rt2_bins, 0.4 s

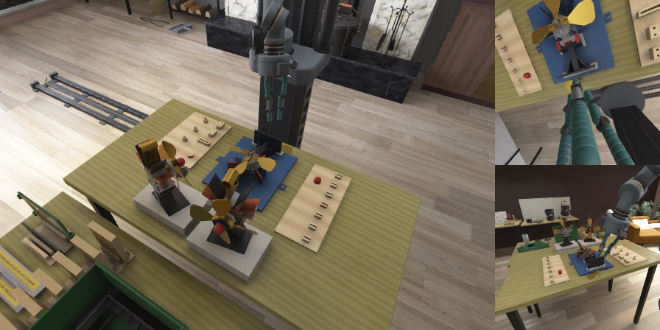R 438 190 134, 27 21 -94, 41 -91 -8, 27. Base. Camera 1177 529 745, -59 -35 -73, -52 85 1

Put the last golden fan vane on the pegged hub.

0 120 130 115 142 127 121 200 128 128 128
